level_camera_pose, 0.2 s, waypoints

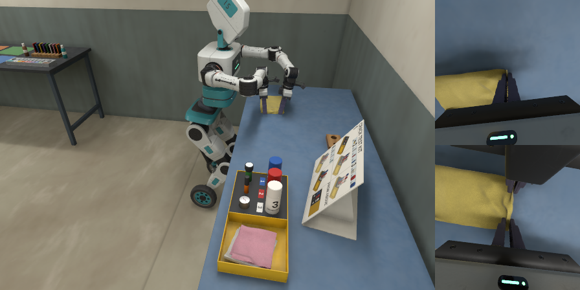R 282 873 1627, 15 99 2, -11 3 -99, 11. L 376 873 1616, -14 99 5, -11 3 -99, 4. Base. Camera 888, -1 57 82, 100 1 0
R571718657515599502489503401011 L594718654486599505489503401004 B500500500

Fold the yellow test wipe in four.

R571718657514599501489502401006 L594718655485599505489503401005
